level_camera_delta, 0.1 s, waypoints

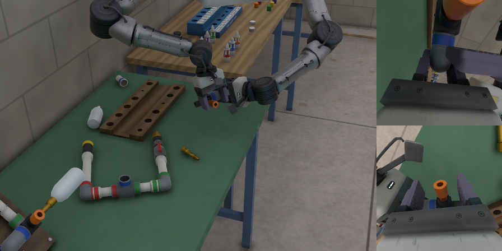R 69 777 1371, 25 96 -14, -85 14 -51, 64. L 93 794 1463, -83 29 48, -24 -96 15, 34. Base. Camera 1730, -1 53 84, 100 3 0

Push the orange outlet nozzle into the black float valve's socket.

R488481502500501500530 L500499500498500500466 B500500500
